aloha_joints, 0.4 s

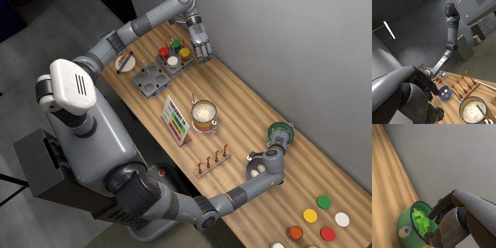R joints 19 25 -5 59 -110 36 109, 672 -244 103, 34 1 -94, 75 60 28, 26, tips 17 26 123, 25 68 125, 6 68 125, -14 68 121. L joints 39 48 -16 82 118 -96 -69, 550 190 341, -12 -40 -91, 19 89 -42, 26, tips 17 -26 123, 25 -68 125, 6 -68 124, -15 -69 121. Torso joints 789. Camera 169 -434 1297, 16 38 -91, 84 -54 -8
[0.683, 0.838, -0.288, 1.436, 2.052, -1.679, -1.211, 0.27, 0.017, -0.026, 0.123, 0.025, -0.068, 0.125, 0.006, -0.068, 0.124, -0.015, -0.069, 0.121, 0.333, 0.429, -0.084, 1.032, -1.923, 0.636, 1.909, 0.27, 0.017, 0.026, 0.123, 0.025, 0.068, 0.125, 0.006, 0.068, 0.125, -0.014, 0.068, 0.121, 0.789]

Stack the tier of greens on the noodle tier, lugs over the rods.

[0.683, 0.838, -0.288, 1.436, 2.052, -1.679, -1.211, 0.27, 0.017, -0.025, 0.123, 0.025, -0.068, 0.125, 0.006, -0.068, 0.124, -0.015, -0.068, 0.121, 0.341, 0.405, -0.077, 0.973, -1.885, 0.615, 1.833, 0.27, 0.017, 0.025, 0.123, 0.025, 0.068, 0.125, 0.006, 0.068, 0.125, -0.014, 0.068, 0.121, 0.789]
